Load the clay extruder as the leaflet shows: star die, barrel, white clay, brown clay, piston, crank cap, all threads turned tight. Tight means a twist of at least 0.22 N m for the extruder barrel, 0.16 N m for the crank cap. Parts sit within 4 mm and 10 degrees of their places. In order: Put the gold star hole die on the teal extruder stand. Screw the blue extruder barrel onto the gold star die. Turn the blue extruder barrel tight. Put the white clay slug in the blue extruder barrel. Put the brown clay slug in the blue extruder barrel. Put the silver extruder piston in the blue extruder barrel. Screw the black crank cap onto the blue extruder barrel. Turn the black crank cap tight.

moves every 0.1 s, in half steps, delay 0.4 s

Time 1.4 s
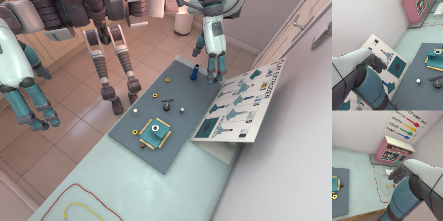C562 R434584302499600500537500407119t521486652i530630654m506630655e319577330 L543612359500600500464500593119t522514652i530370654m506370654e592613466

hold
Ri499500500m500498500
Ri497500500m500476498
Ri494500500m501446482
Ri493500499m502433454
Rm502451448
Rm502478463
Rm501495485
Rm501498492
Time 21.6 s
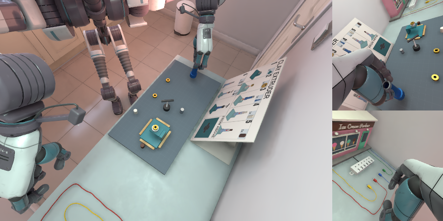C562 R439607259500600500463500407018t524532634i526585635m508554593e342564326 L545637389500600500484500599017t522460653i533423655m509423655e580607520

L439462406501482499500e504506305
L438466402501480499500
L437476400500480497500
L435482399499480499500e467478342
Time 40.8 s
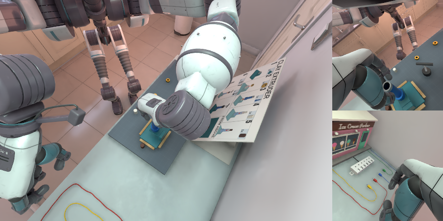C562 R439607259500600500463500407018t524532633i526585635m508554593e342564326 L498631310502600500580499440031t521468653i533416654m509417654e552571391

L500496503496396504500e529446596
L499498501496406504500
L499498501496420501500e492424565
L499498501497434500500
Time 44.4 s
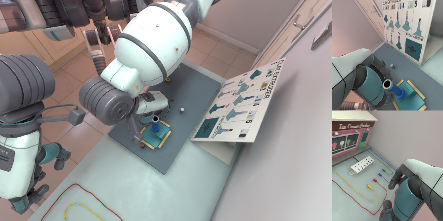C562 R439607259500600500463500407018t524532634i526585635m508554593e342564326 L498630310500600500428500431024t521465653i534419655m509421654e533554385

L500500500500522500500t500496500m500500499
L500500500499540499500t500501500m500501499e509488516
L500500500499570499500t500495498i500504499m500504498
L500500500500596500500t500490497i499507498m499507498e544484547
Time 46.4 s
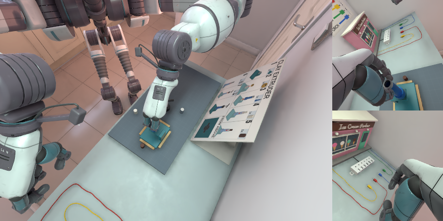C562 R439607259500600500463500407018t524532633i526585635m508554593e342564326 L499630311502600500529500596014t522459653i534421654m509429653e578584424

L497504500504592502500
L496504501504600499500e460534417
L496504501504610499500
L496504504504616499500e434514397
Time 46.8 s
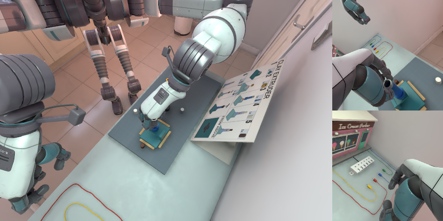C562 R439607259500600500463500407018t524532634i526585635m508554593e342564326 L499630310501600499577500563014t522459652i534421654m509429653e579593421

L497504506506616497500e424496396
L497502506506616497500e418488401
L497502506504612496500e422480417
Re499496501 L496502504504596496500e431456438
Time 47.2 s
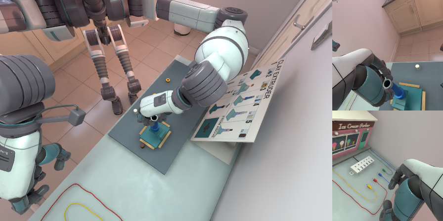C562 R439607259500600500463500407018t524532634i526585635m508554593e342564326 L499630310500600498600500498014t522459652i534420654m509429653e573600406

Re500500500 L496502504503582494500e440422460
L497500506503576494500e437380477
L498498507503578494500t502485496i499505499m499504499e428358488
L500498506503582494500e418356494
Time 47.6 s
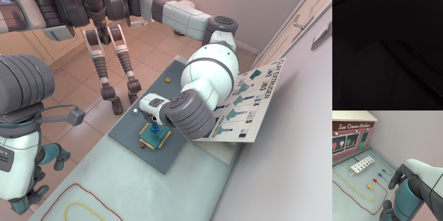C562 R439607259500600500463500407018t524532634i526585635m508554593e342563326 L499630310498600498569500428014t521460652i534422654m509430653e559599388

L500498506502586496500e419378496
L501498504502596496500t502484496e429400503
L501498504502594496500e452432507
L501498504500560494500
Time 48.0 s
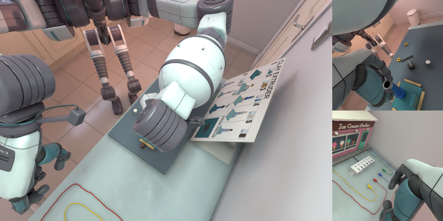C562 R439607259500600500463500407018t524532634i526585635m508554593e342564326 L498631310498600499522500403014t521461652i534422654m509430653e547579382

hold
L504500502500502497500
hold
L500500500500500500500
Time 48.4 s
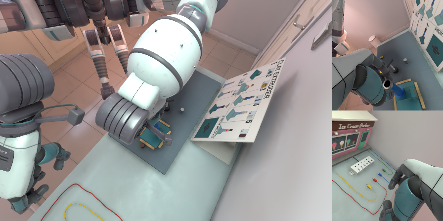C562 R439607259500600500463500407018t524532633i526585635m508554593e342563326 L498631310499600500461500408014t522460653i534421655m508430654e534559382

hold
Li498508497
hold
hold
L500500500500500500500
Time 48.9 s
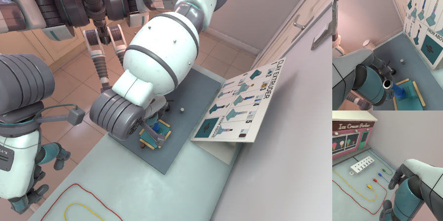C562 R439607259500600500463500407018t524532634i526585635m508554593e342563326 L498631310499600500457499410014t522459653i534420655m508430654e533558383

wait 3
L501500501500496500500t500491498i499505499m500502499
L503498503501492499500t500499500i500501500m500501500
L503500503501490499500t500501500i500499500m500499500
L501500501501488499500
L501500501500478500500i500498500m500499500e500500500
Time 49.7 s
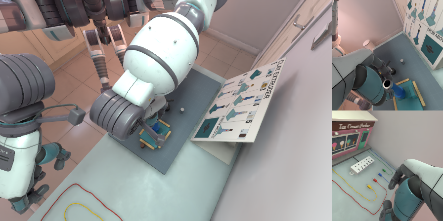C562 R439607259500600500463500407018t524532634i526585635m508554593e342563326 L498631310499600500457499410014t522459653i534420654m508430654e533558382

L501500501500460500500t500500499m500498500
L501500501500428500500t501503499i500496500m500495500e510504505
L504502502500400500500t501505500i500495500m500491500e522506512
L504500499499388501500t501505500i500497500m501490500e547518524
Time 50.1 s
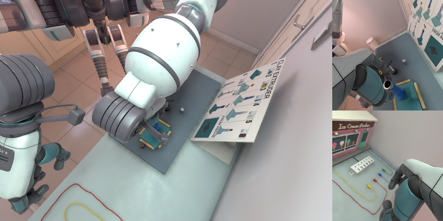C562 R439607259500600500463500407018t524532634i526585635m508554593e342563326 L498631310500600500465500406018t522462653i534419654m508429654e533559382

L504500499500386503500t500504500e584554534
L504500502500388503500t499501500i500501500e609582546
L506502503500388503500i500502500e617594558
L504500502498386504500i500503500e614586575
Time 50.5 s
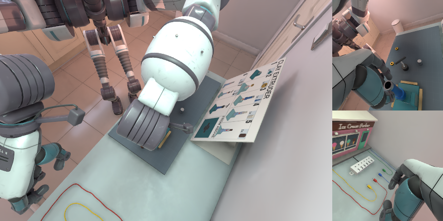C562 R439607259500600500463500407018t524532634i526585635m508554593e342563326 L498631310501600500517500402028t522466653i534414654m508422654e535559383

L503496500498382504500i500502500
L501496501498382504500e580506603
L500494503497382503500e564472612
L500496503496388504500e546456605
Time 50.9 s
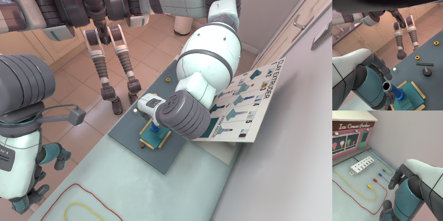C562 R439607259500600500463500407018t524532634i526585635m508554593e342564326 L498631310502600501581499442032t521468653i534415654m509417654e553572391

L499496501494396503500
L499498501494408503500e509432580
L499498501494422503500
L499498501496434501500e480422549
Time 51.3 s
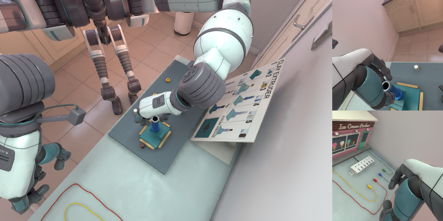C562 R439607259500600500463500407018t524532633i526585635m508554593e342563326 L499631310502600502598498520031t521468653i534417654m509417654e568575409

L499498501499438501500e482444533
L499498501497438500500e492472524
L500500500497438500500e502494514
L500500500497438500500e498496504
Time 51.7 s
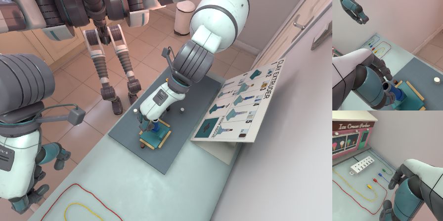C562 R439607259500600500463500407018t524532633i526585635m508554593e342563326 L498631311500600501569499572031t521468653i534417654m509417654e570562425

L500498500499438499500e493492496
L497498500499432499500e491494484
L497498500499426499500e490504469
L497500500499420499500e490520452
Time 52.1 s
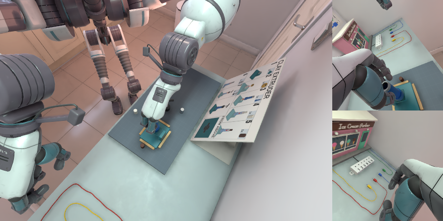C562 R439607259500600500463500407018t524532634i526585635m508554593e342564326 L498631311500600501533499595031t521468653i534417654m509417654e568555429

L499502499499406499500e485540426
L497500497499392499500e476558399
L497500497500384497500e461558383
L499500499503382497500
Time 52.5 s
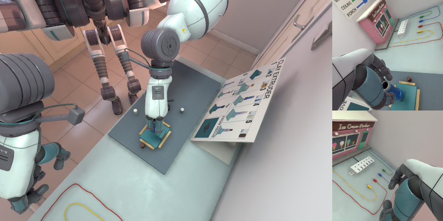C562 R439607259500600500463500407018t524532634i526585635m508554593e342563326 L498631311499600501485499599031t521468653i534417654m509417654e567554427

L497502500503382497500
L497500500502382496500e414484411
L499500501504384496500e408466428
L500500500504384496500e397438446
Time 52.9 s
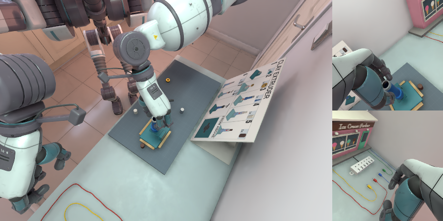C562 R439607259500600500463500407018t524532634i526585635m508554593e342564326 L498631311498600500422499562031t521468653i534417654m509417654e563565410

L500500500503384497500e397430460
L500496500503388497500e416452466
L500494500501422499500
hold
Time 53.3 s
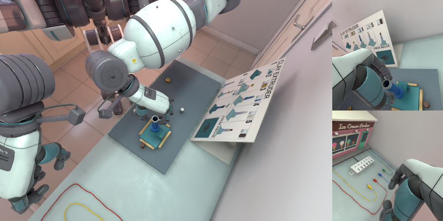C562 R439607259500600500463500407018t524532634i526585635m508554593e342563326 L498631311498600499401498486031t521468653i534417654m509417654e548563392

L503500500
L501500501501500499500
hold
hold
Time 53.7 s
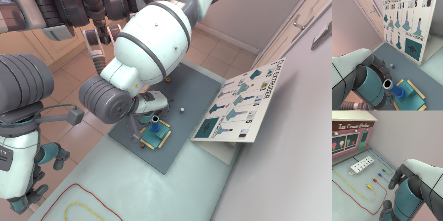C562 R438607259500600500463500407018t524532633i526585635m508554593e342563326 L498630311500600499429499429031t521468653i534417654m509417654e533553386

hold
L500500500501502501500i500501500
L500500500501506501500t500496500i500504500m500504500
L500500500500508500500i500504500
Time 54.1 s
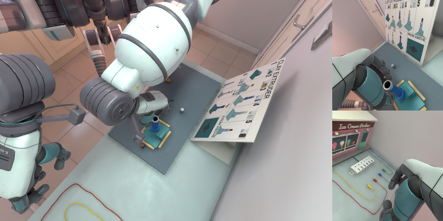C562 R439607259500600500463500407018t524532633i526585635m508554593e342563326 L498631311500600500430500429031t521468653i534417654m509417654e533554385

L500500500500508500500i500504500
L500500500500506500500t500497500i500505500m500504500
L500500500500506500500i500499500m500504500
L500500500500506500500t500497501i500499500m500504501
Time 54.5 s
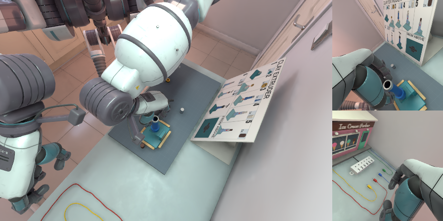C562 R439607259500600500463500407018t524532634i526585635m508554593e342563326 L498631311500600501428500431027t521466653i534419654m509419654e533554385

L500500500500510500500t500502501m500504501
L500500500500522500500t500502500m500505500
L500500500500540500500m500506500
L500500500499572501500t500494499i500502500m500502499e526486531
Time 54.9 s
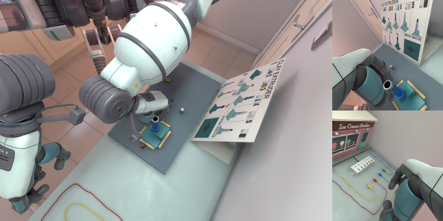C562 R439607259500600500463500407018t524532634i526585635m508554593e342563326 L498631311500600501425500434021t522463653i534421655m509424654e533554386

L499500499499598501500t501487498i499505499m500504498
L499500499497612500500t501482496i499508498m499506496e559490560
L499500499497616500500t501485495i499509497m499507496e581518564
L497500497499616501500t501486496i499510497e608564563
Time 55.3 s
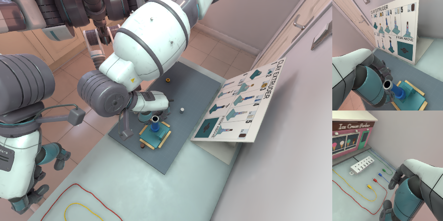C562 R439607259500600500463500407018t524532633i526585635m508554593e342563326 L498631311500600501413500451020t521465653i534420655m509428655e535553387

L500502497499616501500t501486496i498511497m500507497e628614561
L501502499499614501500i498512497
L501502501499614501500
L499502501500608503500
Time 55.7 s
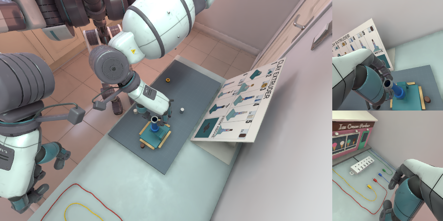C562 R439607259500600500463500407018t524532633i526585635m508554593e342563326 L498631311500600501404500527013t522458652i534419655m508429654e546552398

L499502501500602503500
L497504500500594503500e549556555
L499504499500588503500
L497504500501584504500e527544529
